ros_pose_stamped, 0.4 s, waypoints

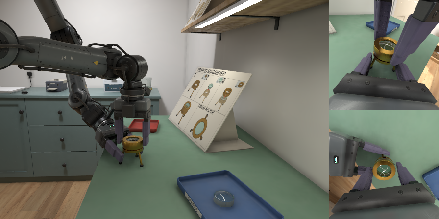R 354 -102 73, 0 0 -100, 86 -50 0, 68. L 348 -91 28, 43 -83 -37, -89 -46 0, 65. Base. Camera 218 -729 317, 34 91 -23, 94 -34 2
right_pose: {position: {x: 0.3541, y: -0.1023, z: 0.0732}, orientation: {x: -0.867, y: -0.499, z: 0.000, w: 0.001}}
right_gripper: {position: 0.0680}
left_pose: {position: {x: 0.3477, y: -0.0913, z: 0.0280}, orientation: {x: 0.706, y: -0.430, z: 0.480, w: 0.292}}
left_gripper: {position: 0.0653}
base: {forward: 0.0000, left: 0.0000, turn_left: 0.000}

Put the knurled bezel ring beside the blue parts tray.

right_pose: {position: {x: 0.3536, y: -0.1030, z: 0.0732}, orientation: {x: -0.866, y: -0.499, z: 0.000, w: 0.000}}
right_gripper: {position: 0.0470}
left_pose: {position: {x: 0.3471, y: -0.0905, z: 0.0248}, orientation: {x: 0.708, y: -0.431, z: 0.477, w: 0.291}}
left_gripper: {position: 0.0540}
base: {forward: 0.0001, left: 0.0002, turn_left: 0.000}
